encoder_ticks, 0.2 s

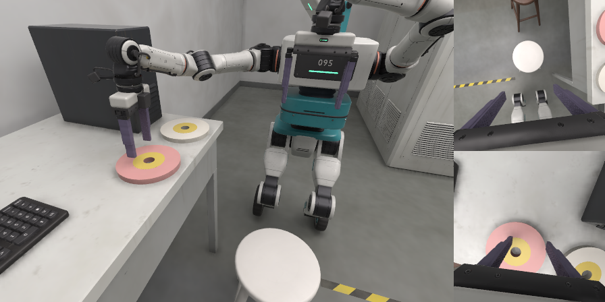R joints 88 37 -49 31 -128 106 -113, 590 -503 845, 2 -3 -100, -99 -17 -1, 90. L joints 124 1 -97 67 124 -98 67, 439 -42 984, 0 0 -100, 0 -100 0, 128. Torso joints 195. Camera 1083 -83 1191, -82 -25 -52, -30 96 1
3050,2468,1491,2397,589,3259,764,90,3461,2054,948,2814,3458,937,2811,128,195

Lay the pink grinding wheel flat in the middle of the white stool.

3051,2467,1497,2391,601,3271,764,90,3461,2054,948,2813,3458,937,2811,128,195
